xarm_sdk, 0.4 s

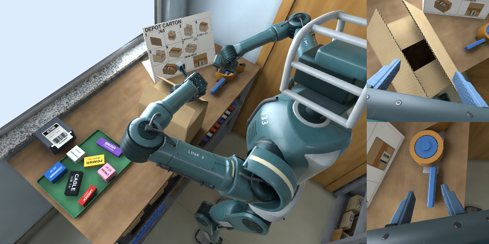R 440 -365 163, 17 -42 -89, -96 -29 -5, 50. L 439 -11 295, 40 -36 -84, -60 -80 6, 99. Base. Camera 103 549 1038, 28 -49 -82, -80 -60 9
right.set_servo_cartesian([440.0, -365.2, 162.7, -176.8, -26.6, -74.7])
right.set_gripper_position(384)
left.set_servo_cartesian([439.5, -10.5, 294.7, 175.9, -32.4, -34.8])
left.set_gripper_position(769)
base.move(0.0, 0.0, 0.0)

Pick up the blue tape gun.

right.set_servo_cartesian([442.1, -428.5, 107.7, -181.0, -30.8, -89.8])
right.set_gripper_position(423)
left.set_servo_cartesian([430.5, -16.1, 291.8, 179.8, -35.9, -40.7])
left.set_gripper_position(808)
base.move(-0.1, 0.1, 0.0)
